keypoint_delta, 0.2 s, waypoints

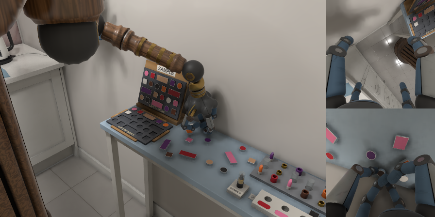R 185 686 979, 27 96 8, -30 0 95, 26, tips 0 -22 179, 34 0 132, 0 23 178, 17 0 149. L -385 381 1322, 0 100 0, 89 0 -46, 195, tips 0 110 179, 110 0 179, 0 -110 179, -110 0 179. Base. Camera 709, 0 52 86, 100 0 0

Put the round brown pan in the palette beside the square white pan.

R500500500498500507502500493t500505499i500500500m500496500r500500500 L500500500500500500500500500 B500500500
